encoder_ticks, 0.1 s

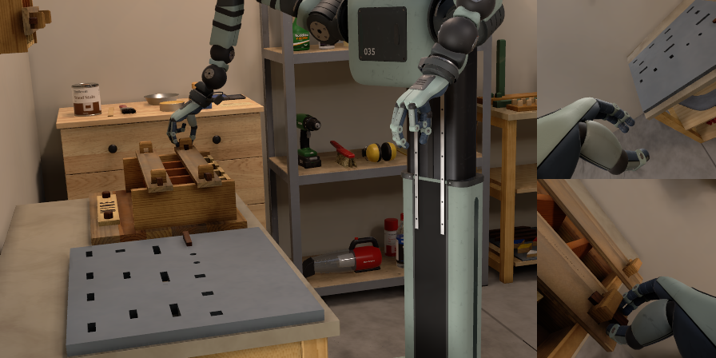R joints 148 53 -59 110 -30 18 -41, 296 -583 142, 2 -1 -100, 86 -51 2, 23, tips 13 21 104, 20 57 106, 5 57 106, -9 34 55. L joints 152 22 -25 119 -19 1 -40, 473 346 270, 0 0 -100, -98 19 0, 35, tips 13 -16 104, 20 -63 105, 5 -63 105, -8 -34 55. Torso joints 831. Base. Camera 1602 1198 540, -66 -72 -23, -73 68 -5
3737,2648,1376,3295,1702,2253,1577,23,13,21,104,20,57,106,5,57,106,-9,34,55,3779,2299,1764,3401,1831,2064,1590,35,13,-16,104,20,-63,105,5,-63,105,-8,-34,55,831,0,0,2048

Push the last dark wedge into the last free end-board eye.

3740,2644,1372,3299,1699,2252,1577,23,13,21,104,20,58,106,5,57,106,-9,34,54,3779,2299,1764,3401,1831,2064,1590,34,13,-16,104,20,-62,105,5,-63,105,-8,-34,55,831,0,0,2048
